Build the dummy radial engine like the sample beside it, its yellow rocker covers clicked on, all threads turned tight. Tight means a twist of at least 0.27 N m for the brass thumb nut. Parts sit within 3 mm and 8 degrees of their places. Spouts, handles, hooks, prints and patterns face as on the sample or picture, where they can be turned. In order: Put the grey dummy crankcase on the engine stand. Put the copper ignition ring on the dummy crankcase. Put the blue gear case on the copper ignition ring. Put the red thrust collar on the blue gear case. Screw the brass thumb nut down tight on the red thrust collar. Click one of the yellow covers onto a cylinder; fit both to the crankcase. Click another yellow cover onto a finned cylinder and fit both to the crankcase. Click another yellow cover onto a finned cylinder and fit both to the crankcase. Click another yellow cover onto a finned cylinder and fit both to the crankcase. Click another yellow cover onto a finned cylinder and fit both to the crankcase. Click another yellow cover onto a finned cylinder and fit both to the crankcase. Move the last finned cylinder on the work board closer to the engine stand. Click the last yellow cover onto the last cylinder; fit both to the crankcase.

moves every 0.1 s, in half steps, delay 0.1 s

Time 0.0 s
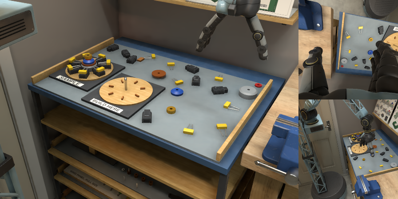C533 R561595471500600500411500545152t500408676i530590678m500590678r470590678e477447454

hold
Ri500503499r500503499
Ri500513494r500513494
Ri500520490r500520490
Ri500528482r500528482
Ri500522485r500522485
Ri500515489r500515489
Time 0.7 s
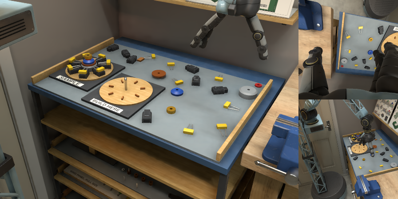C533 R561595471500600500411500545152t500407676i530617663m500590678r470617663e477447454

Ri500507494r500507494
hold
Ri500501499r500501499
R500502500
R500510500i500503497r500503497e500512500
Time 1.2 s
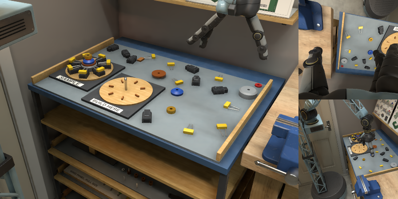C533 R561595471500600500411500545152t500407676i530622660m500590678r470622660e478447454

R500522500i500504496r500504496e500524500
R498534501e500536500
R500542500i500503497r500503497e500542500
R500552500e503550501
R500558500e505552501
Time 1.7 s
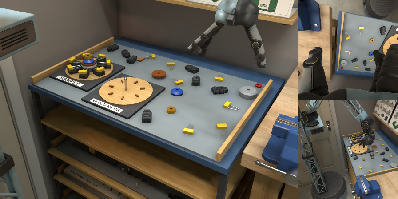C533 R561604471500600500411500545152t500407676i530620661m500590678r470620661e478456454

R498550501i500503497r500503497e503546501
R498542501e500542500
R499540498i500503497r500503497e499542498
R499544498i500503497r500503497e500544500
R500542500i500503497r500503497e500544500
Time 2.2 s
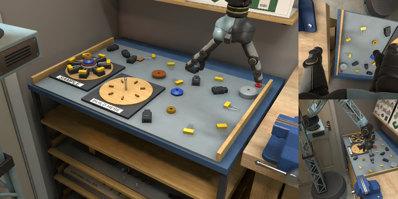C533 R561616471500600500411500545152t500407676i530618663m500590678r470618663e478468454

R498542501i500503497r500503497e500544500
R500544500i500503497r500503497e500544500
R500546500e500544500
R500544500i500505496r500505496e500544500
R498542501e500544500
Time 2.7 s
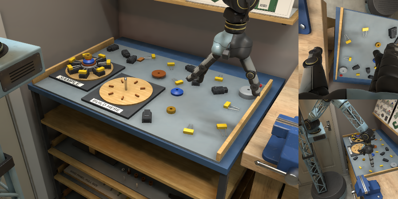C533 R561628471500600500411500545152t500407676i530616664m500590678r470616664e478479454

R500540500e498542501
R500542500i500505496r500505496e500542500
R500542500i500504496r500504496e500542500
R500540500e499542498
R500540500i500504496r500504496e497542499
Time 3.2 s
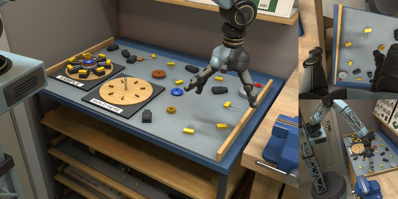C533 R561639471500600500411500545152t500407676i530621660m500590678r470621660e478490454

R500536500i500503497r500503497e496540500
R498528501e496532500
R498514501e496520500
R500504500i500503497r500503497
hold
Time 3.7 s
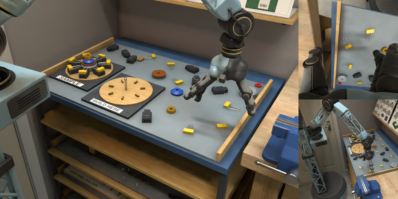C533 R561644471500600500411500545152t500407676i530620662m500590678r470620662e477497454

Ri500503497r500503497
Ri500503497r500503497
Ri500503497r500506495
R502500503500502500500t500503500i500507494m500497500
R507502512500506500500t500506500m500494500
R515502526500514500500t500509500m500491500
